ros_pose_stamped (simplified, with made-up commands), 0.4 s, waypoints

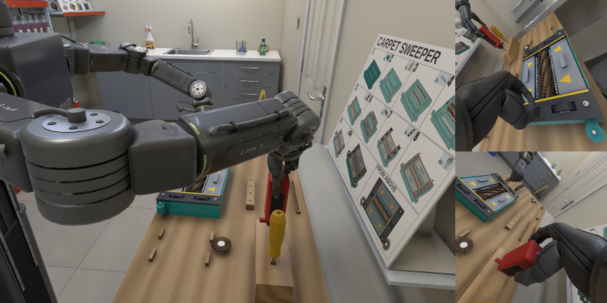R 589 -193 216, 4 0 -100, 29 96 1, 59, tips 13 3 104, 20 74 105, 5 76 105, -9 34 53, -18 34 48. L 482 224 101, 0 0 -100, -15 99 0, 0, tips 14 -34 90, 16 -43 92, 6 -36 59, -9 -34 52, -18 -33 47. Base. Camera 397 -694 548, 16 88 -44, 99 -17 1
right_pose: {position: {x: 0.5891, y: -0.1931, z: 0.2165}, orientation: {x: 0.146, y: 0.989, z: 0.001, w: 0.022}}
right_gripper: {position: 0.0590}
right_thumb: {thumb_x: 0.0126, thumb_y: 0.0034, thumb_z: 0.1041}
right_index: {index_x: 0.0195, index_y: 0.0742, index_z: 0.1054}
right_middle: {middle_x: 0.0048, middle_y: 0.0757, middle_z: 0.1050}
right_ring: {ring_x: -0.0087, ring_y: 0.0336, ring_z: 0.0529}
right_little: {little_x: -0.0183, little_y: 0.0337, little_z: 0.0475}
left_pose: {position: {x: 0.4820, y: 0.2236, z: 0.1010}, orientation: {x: 0.074, y: -0.997, z: 0.000, w: 0.000}}
left_gripper: {position: 0.0000}
left_thumb: {thumb_x: 0.0143, thumb_y: -0.0335, thumb_z: 0.0898}
left_index: {index_x: 0.0159, index_y: -0.0428, index_z: 0.0919}
left_middle: {middle_x: 0.0056, middle_y: -0.0361, middle_z: 0.0587}
left_ring: {ring_x: -0.0087, ring_y: -0.0339, ring_z: 0.0520}
left_little: {little_x: -0.0181, little_y: -0.0334, little_z: 0.0469}
base: {forward: 0.0000, left: 0.0000, turn_left: 0.000}

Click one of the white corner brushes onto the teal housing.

right_pose: {position: {x: 0.5841, y: -0.1888, z: 0.2660}, orientation: {x: 0.150, y: 0.988, z: -0.005, w: 0.023}}
right_gripper: {position: 0.0563}
right_thumb: {thumb_x: 0.0126, thumb_y: 0.0049, thumb_z: 0.1041}
right_index: {index_x: 0.0196, index_y: 0.0740, index_z: 0.1054}
right_middle: {middle_x: 0.0052, middle_y: 0.0746, middle_z: 0.1050}
right_ring: {ring_x: -0.0085, ring_y: 0.0333, ring_z: 0.0555}
right_little: {little_x: -0.0185, little_y: 0.0337, little_z: 0.0489}
left_pose: {position: {x: 0.4815, y: 0.2234, z: 0.1004}, orientation: {x: 0.074, y: -0.997, z: 0.000, w: 0.001}}
left_gripper: {position: 0.0004}
left_thumb: {thumb_x: 0.0153, thumb_y: -0.0348, thumb_z: 0.0891}
left_index: {index_x: 0.0160, index_y: -0.0400, index_z: 0.0903}
left_middle: {middle_x: 0.0056, middle_y: -0.0362, middle_z: 0.0588}
left_ring: {ring_x: -0.0089, ring_y: -0.0340, ring_z: 0.0518}
left_little: {little_x: -0.0178, little_y: -0.0334, little_z: 0.0468}
